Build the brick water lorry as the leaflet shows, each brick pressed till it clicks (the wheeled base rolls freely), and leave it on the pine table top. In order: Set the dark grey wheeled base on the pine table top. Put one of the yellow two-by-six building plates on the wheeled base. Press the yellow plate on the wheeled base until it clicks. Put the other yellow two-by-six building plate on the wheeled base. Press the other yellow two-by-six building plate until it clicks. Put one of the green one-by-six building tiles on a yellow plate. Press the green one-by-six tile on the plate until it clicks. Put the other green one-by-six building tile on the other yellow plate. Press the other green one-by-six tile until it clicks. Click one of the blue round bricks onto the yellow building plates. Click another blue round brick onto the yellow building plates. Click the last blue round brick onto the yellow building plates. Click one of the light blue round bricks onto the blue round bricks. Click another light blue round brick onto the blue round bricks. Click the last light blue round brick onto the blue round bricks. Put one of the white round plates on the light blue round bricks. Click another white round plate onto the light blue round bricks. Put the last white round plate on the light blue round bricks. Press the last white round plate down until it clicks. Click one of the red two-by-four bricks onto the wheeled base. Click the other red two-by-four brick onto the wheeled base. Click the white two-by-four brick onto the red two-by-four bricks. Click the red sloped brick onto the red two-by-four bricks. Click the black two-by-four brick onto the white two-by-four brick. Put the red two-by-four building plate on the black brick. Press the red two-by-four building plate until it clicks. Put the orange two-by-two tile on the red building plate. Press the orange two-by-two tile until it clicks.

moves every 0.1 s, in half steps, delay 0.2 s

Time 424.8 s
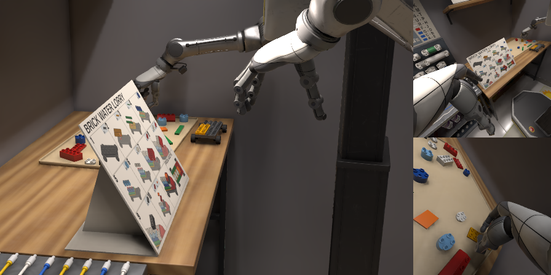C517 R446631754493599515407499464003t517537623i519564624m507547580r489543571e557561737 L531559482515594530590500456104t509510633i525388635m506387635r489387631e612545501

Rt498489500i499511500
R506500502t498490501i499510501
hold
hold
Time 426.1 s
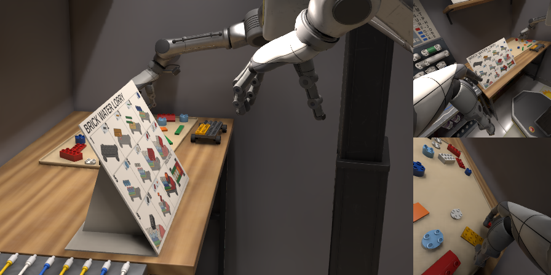C517 R441636757494599512410500456032t514517624i516584624m507547580r489543571e547559737 L531559482515594530590500456104t509510633i525388635m506387635r489387631e612545501

R503524500i500495500
R503514500i500495500
Rt500501500i500495500
Rt501504500i501495500
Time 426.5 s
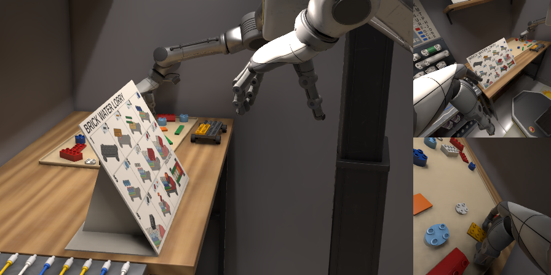C517 R441643757494599513410500456024t515522622i517578624m507547580r489543571e544561734 L531559482515594530590500456104t509510633i525388635m506387635r489387631e612545501

Ri501495500
Rt501504500i501495500
Rt501504500i501496500
Rt501504500i500496500
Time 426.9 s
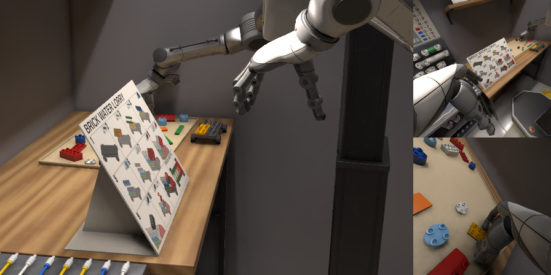C517 R441643757494599513410500456018t516525622i518572623m507547580r489543571e544561734 L531559482515594530590500456104t509510633i525388635m506387635r489387631e612545501

Rt500501500i500499500
Rt500504499i500496498m500500498r500500498
Rt500504499m500500496r500500497
Rt500505499i500495498r500500497
Rt500505499m500500497r500500497
R506502500t500505499i501496499m500500497r500500497
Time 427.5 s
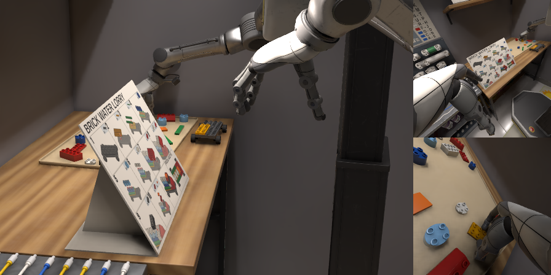C517 R441643757494599513410500456014t516527622i518569623m507547578r489543570e544561734 L531559482515594530590500456104t509510633i525388635m506387635r489387631e612545501

R506496500t500505499m500500497r500501497
R504488501
R503472500499502502500
R505454497497504500500t500505499i500495499m500501499r500501499
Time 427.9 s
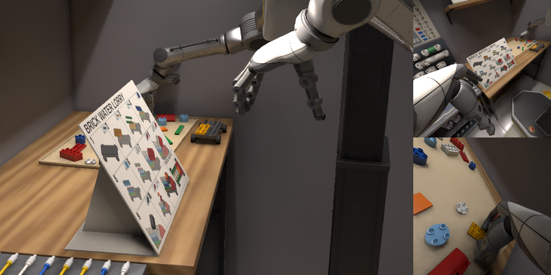C517 R442643757494599513410500456014t516528622i518569623m507547574r489544566e544561734 L531559482515594530590500456104t509510633i525388635m506387635r489387631e612545501

R528452480496512499500t500505499i500494498m500501498r500501498
R558458455493520499500t500506499m500500497r500501497
R585474434490526499500t500507499i501493498m500500497
R597488423489528501500t500508498i501493497m500500497r500501498
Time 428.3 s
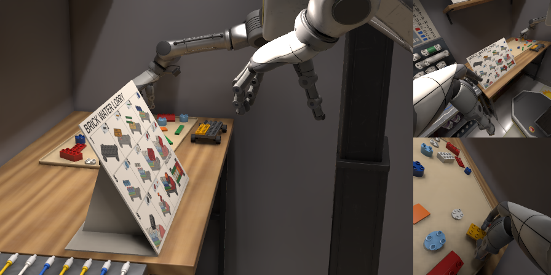C517 R443634755495599512408500460014t516528622i518569623m507548572r489545564e551559737 L531559482515594530590500456104t509510633i525388635m506387635r489387631e612545501

R600498420489528501500t500508498m500501498r500501498
R600500417489528501500t500509498i501491497
R598500416489528498500t500509498m500501499e587548435
R600500417489528498500t500509498e582546425
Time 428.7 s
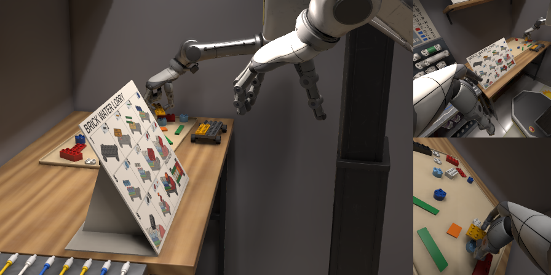C517 R462630739497600506402498479014t516528622i518569624m507548569r489546561e576565734 L531559482515594530590500456104t509510633i525388635m506387635r489387631e612545501

R600500420490528499500t500509497e580540416
R600502420490528499500t500509497e578534409
R597504420489526498500t500509497e572530403
R596506422489526498500t500509497
